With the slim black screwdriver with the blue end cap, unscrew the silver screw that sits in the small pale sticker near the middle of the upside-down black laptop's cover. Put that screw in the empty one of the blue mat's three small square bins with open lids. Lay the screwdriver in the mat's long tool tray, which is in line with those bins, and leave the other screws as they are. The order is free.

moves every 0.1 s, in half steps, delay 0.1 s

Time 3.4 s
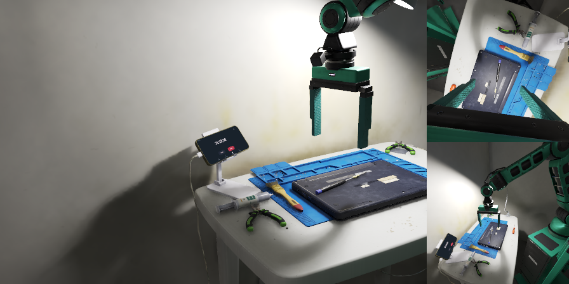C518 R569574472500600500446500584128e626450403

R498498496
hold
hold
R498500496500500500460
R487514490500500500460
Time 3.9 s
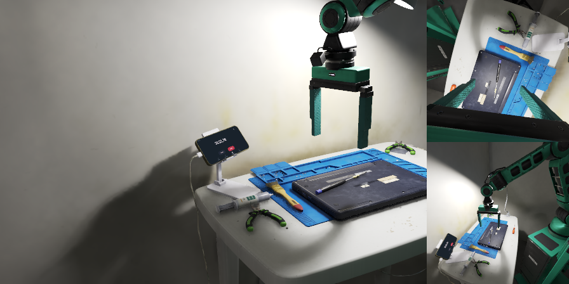C518 R569574472500600500446500584128e626450403

R475532483500500500460
R467552477
R467566474500502500460e461534530
R473576479500502500460
R480576484500500500468
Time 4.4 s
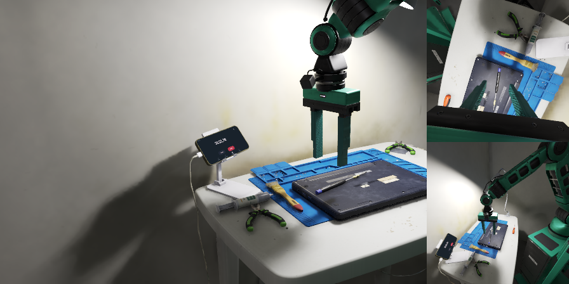C518 R562587467500600500446500584051e620454405

R489562494
R494548495
R498534496
R500524497
R498514499
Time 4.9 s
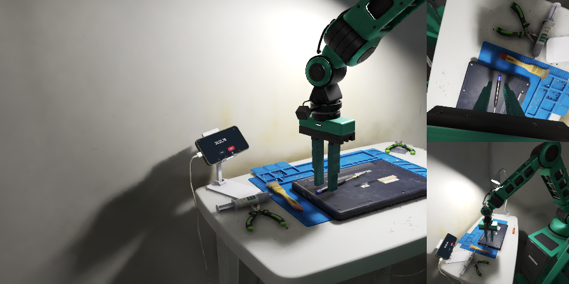C518 R560602465500600500446500584032e613460411

R498508499
hold
hold
hold
R500498497500500500497
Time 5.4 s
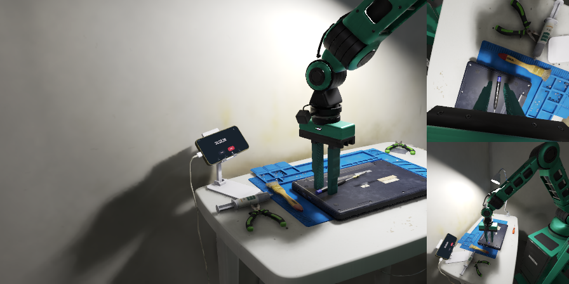C518 R560603466500600500446500584032e613461412

hold
hold
hold
hold
R498498499501500498497
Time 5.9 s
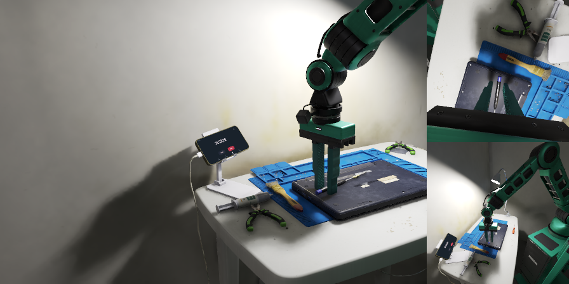C518 R560603465500600500446500584029e613461412

hold
R500500497500500500497
R501500498
R498498499500500500497
R498498499
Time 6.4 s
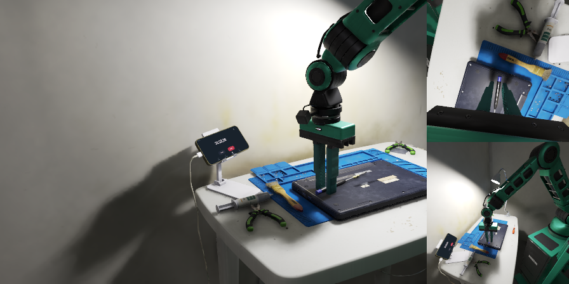C518 R560603465500600500446500584020e613461412

R500498497500500500497
hold
R498498499500500500497
hold
R498500499500500500497
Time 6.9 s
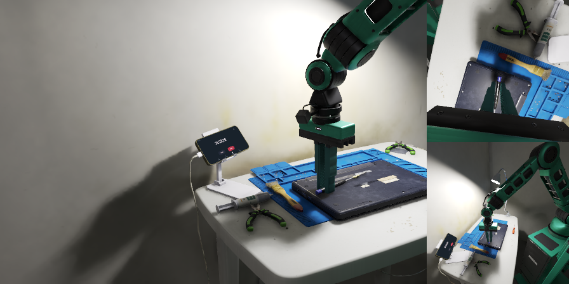C518 R560603466500600500446500584014e613461412

hold
R500498497500500500497
hold
hold
R495486496499502504500
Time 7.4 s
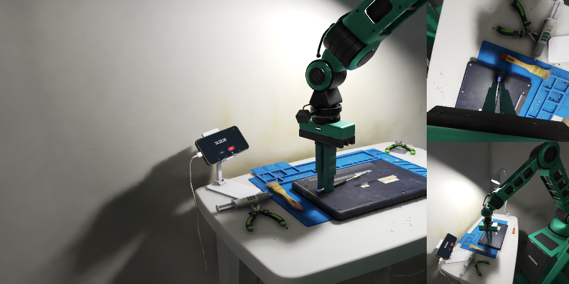C518 R560603465500600500446500584010e613461412

R486462492497504510500
R469440481492506519500
R448426466488508528500
R434426455485508534500
R424434444485508534500
